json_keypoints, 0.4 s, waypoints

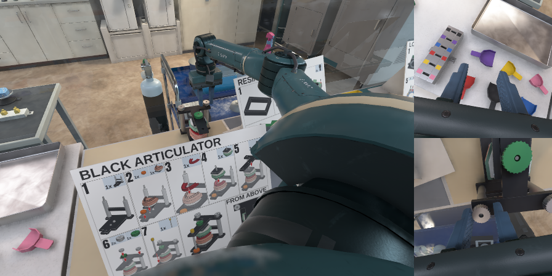R 521 -556 990, 0 0 -100, 45 89 0, 31. L 541 388 1140, 68 -19 -71, -26 -97 0, 43. Base. Head -49 43. Camera 83 -62 1419, 48 -55 -69, -75 -66 0
{"right": {"points": [521.4, -556.1, 1110.5, 509.6, -578.2, 990.4, 532.4, -533.1, 990.5]}, "left": {"points": [459.6, 410.2, 1224.9, 532.8, 357.5, 1139.8, 549.2, 418.5, 1139.5]}, "base": [0.0, 0.0, 0.000], "head": [-0.852, 0.756]}

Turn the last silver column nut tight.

{"right": {"points": [521.7, -556.0, 1110.5, 512.5, -573.5, 990.5, 530.0, -538.1, 990.5]}, "left": {"points": [459.8, 410.5, 1224.6, 533.0, 357.7, 1139.4, 549.4, 418.8, 1139.2]}, "head": [-0.850, 0.756]}
